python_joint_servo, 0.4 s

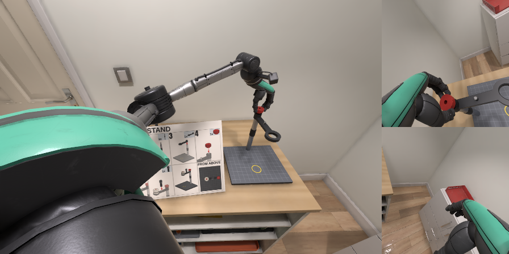R joints 31 94 -1 132 86 -80 43, 386 -299 388, 0 0 -100, 100 0 0, 96, tips 15 -12 123, 21 106 124, 4 106 125, -13 107 122, -28 104 102. L joints 73 51 -55 76 71 -69 3, 626 310 267, -1 1 -100, -96 28 2, 26, tips 16 -26 124, 24 -67 125, 5 -68 125, -10 -41 57, -22 -41 52. Torso joints 322. Base. Head 52 36. Camera 77 69 591, 47 63 -61, 78 -62 -4
right.servo_j([0.548, 1.635, -0.018, 2.309, 1.506, -1.403, 0.749])
right.gripper.move(0.096)
right.move_thumb(0.015, -0.012, 0.123)
right.move_index(0.021, 0.106, 0.124)
right.move_middle(0.004, 0.106, 0.125)
right.move_ring(-0.013, 0.107, 0.122)
right.move_little(-0.028, 0.104, 0.102)
left.servo_j([1.267, 0.884, -0.962, 1.330, 1.231, -1.198, 0.050])
left.gripper.move(0.026)
left.move_thumb(0.016, -0.026, 0.124)
left.move_index(0.024, -0.067, 0.125)
left.move_middle(0.005, -0.068, 0.125)
left.move_ring(-0.010, -0.041, 0.057)
left.move_little(-0.022, -0.041, 0.052)
torso.move(0.322)
base.move(0.000, 0.000, 0.000)
head.move(0.901, 0.628)

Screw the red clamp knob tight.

right.servo_j([0.550, 1.636, -0.020, 2.310, 1.506, -1.404, 0.749])
left.servo_j([1.379, 0.660, -0.877, 0.784, 1.602, -1.469, -1.027])
left.gripper.move(0.011)
left.move_thumb(0.016, -0.045, 0.119)
left.move_index(0.023, -0.059, 0.123)
left.move_middle(0.005, -0.059, 0.122)
left.move_ring(-0.010, -0.043, 0.056)
left.move_little(-0.022, -0.042, 0.051)
